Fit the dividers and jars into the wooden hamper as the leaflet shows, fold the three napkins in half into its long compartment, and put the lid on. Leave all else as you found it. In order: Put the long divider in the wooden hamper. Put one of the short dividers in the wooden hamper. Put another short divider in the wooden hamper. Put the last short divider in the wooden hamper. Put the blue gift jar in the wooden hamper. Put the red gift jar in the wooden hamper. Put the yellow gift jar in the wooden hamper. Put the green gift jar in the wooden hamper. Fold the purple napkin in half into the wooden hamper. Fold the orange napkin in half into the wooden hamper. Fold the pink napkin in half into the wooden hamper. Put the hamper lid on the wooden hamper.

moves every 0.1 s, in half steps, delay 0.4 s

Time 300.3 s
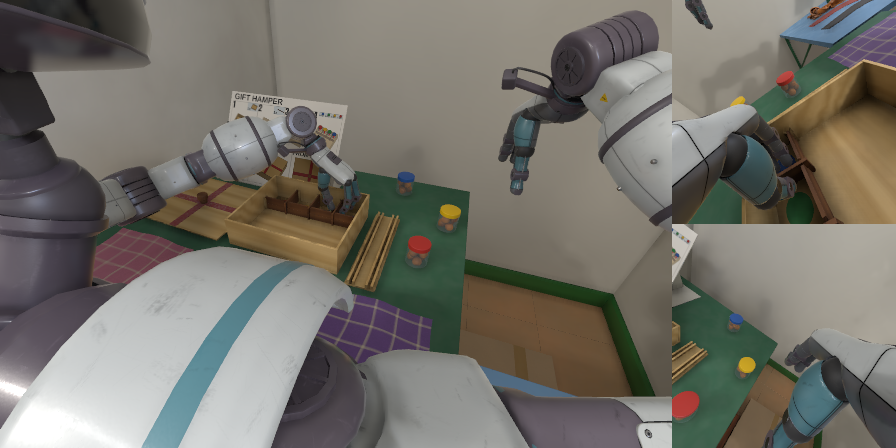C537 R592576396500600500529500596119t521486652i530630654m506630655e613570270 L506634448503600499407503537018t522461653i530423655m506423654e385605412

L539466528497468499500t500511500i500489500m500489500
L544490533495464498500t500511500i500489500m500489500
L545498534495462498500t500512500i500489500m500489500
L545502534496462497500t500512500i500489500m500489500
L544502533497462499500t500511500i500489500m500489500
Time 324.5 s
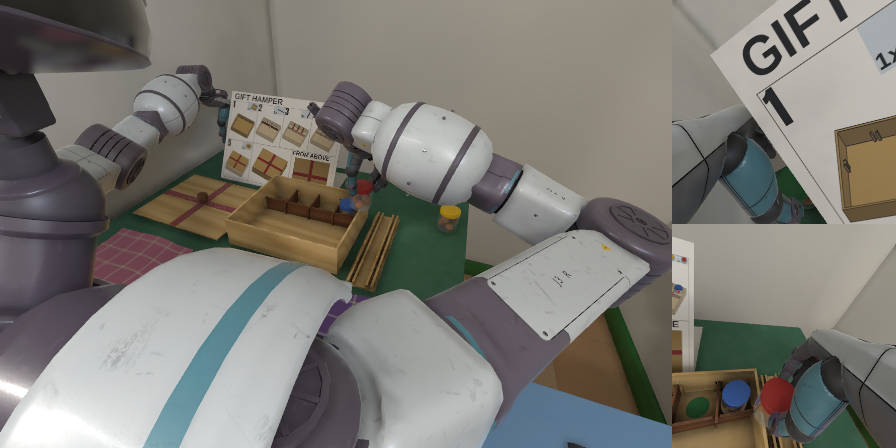C537 R522603425489598516581499559045t522524653i530592655m506586654e594573334 L403623553499600502471501404075t521490653i530394655m506394654e378584417

R422498553501512502500e418428571 Le498492501
R421502551500512500500e410434569 Le498506501
R421504551500514500500t503517497i499488498e409462567
R420494557502514499500e402454562
R421502551500512500500e403464557
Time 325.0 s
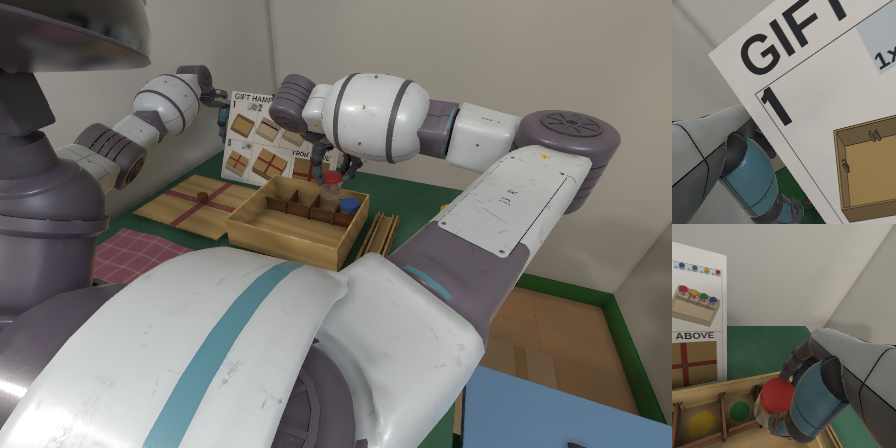C537 R500604440492598517588499548045t522524653i530592655m506586654e577550355 L404622553498600501471501404075t521490653i530394655m506394654e378583417

R421498551502512499500e401476553
R423502550503512501500e408500549
R428512547502512499500e411514546
R438520544500510500500e420516538
R461540524500506500500
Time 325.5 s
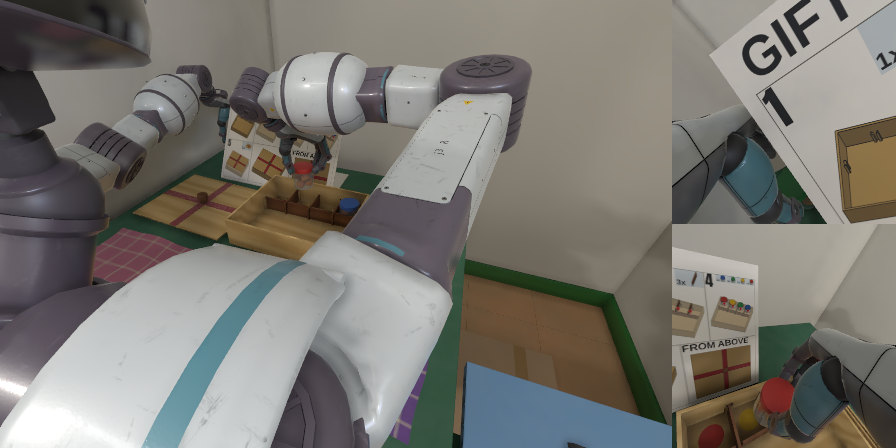C537 R482604451494598517592499538045t523524653i530592655m506586654e553538371 L404623553499600501471501404075t521490653i530394655m506394654e378584417

R484546512
R500548500
R503540498
R502526499
R500516500t500518497
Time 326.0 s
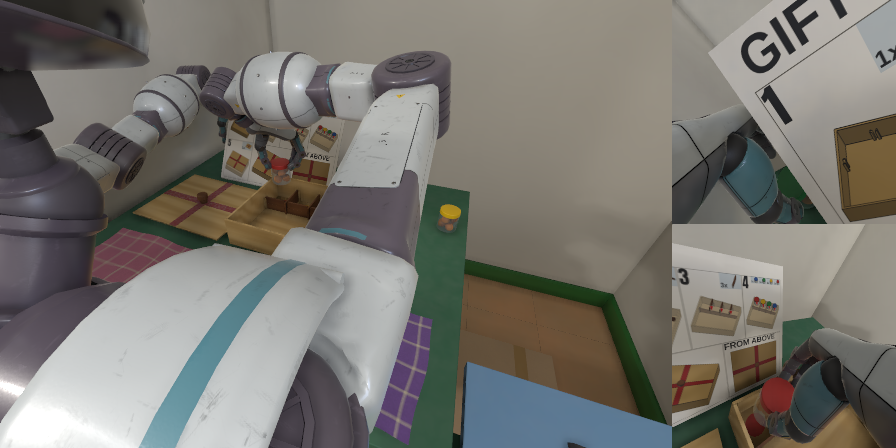C537 R464607463496598517596499529045t523524653i530592655m506586654e532540381 L403623553499600501471501404075t521490653i530394655m506394654e378584417

hold
hold
hold
R500500500
hold
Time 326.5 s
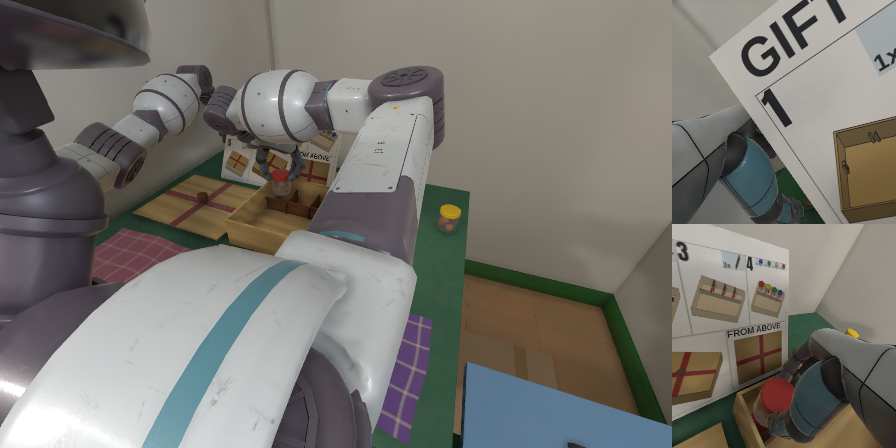C537 R463617463495598518596499529045t523524653i530592655m506586654e532545381 L404623553499600501471501404075t521490653i530394655m506394654e378584417

R500502500
R499504498
R499510498
R499516498
R500520500
R500524500
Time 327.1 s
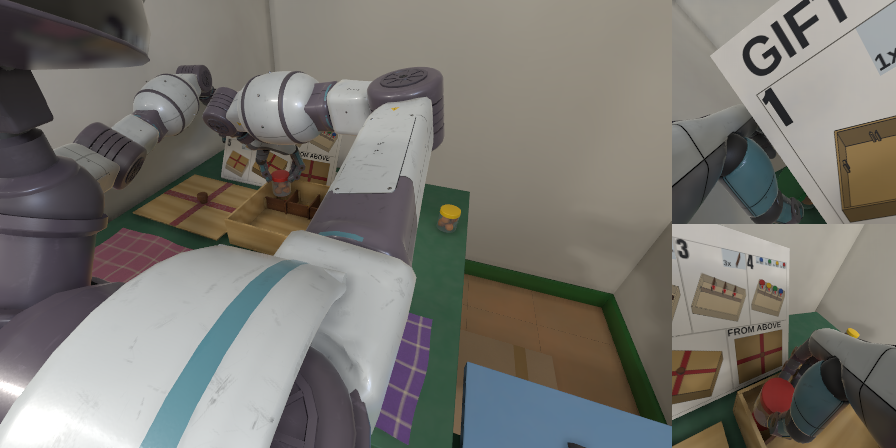C537 R463618463495598518596499529045t522524653i530592655m506586654e532546382 L404623553499600502471501404075t521490653i530394655m506394654e378584417

R500524500
R500522500
R500520500
R500520500
R500518500
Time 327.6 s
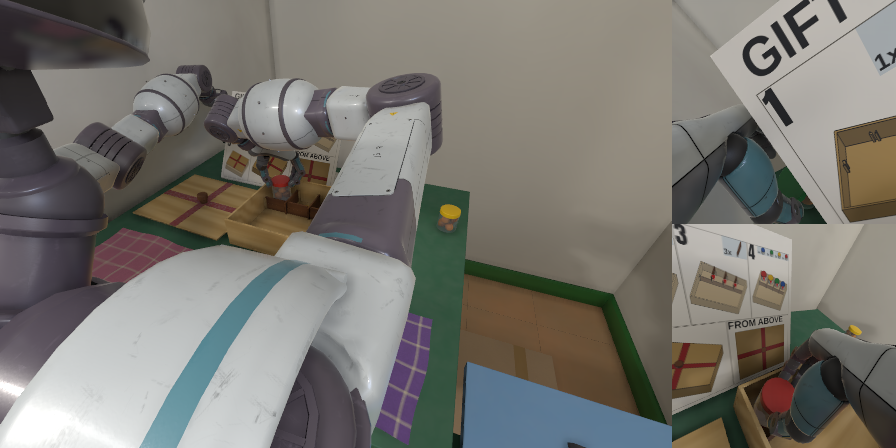C537 R463622463495598518596499529045t522524653i530592655m506586654e532548382 L404623553499600502471501404075t521490653i530394655m506394654e378584417

R500516500
R500512500
R500508500
R500504500
hold
